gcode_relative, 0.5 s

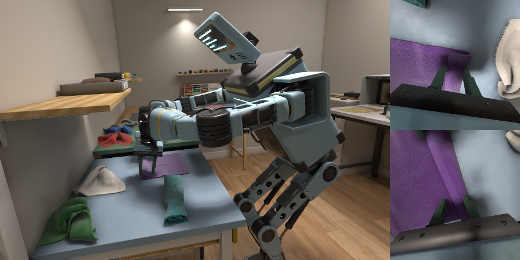R 620 -80 781, 15 22 -96, 99 0 16, 39. L 614 69 781, 16 -10 -98, 99 0 16, 39. Base. Camera 566 949 1162, -17 -95 -25, -98 19 -5

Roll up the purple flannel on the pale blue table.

T1 G91 G1 X5.4 Y-0.5 Z0.3 A0.0 B1.7 C0.0 S51.3
T2 G91 G1 X5.3 Y0.4 Z0.3 A-0.1 B1.6 C0.1 S52.2
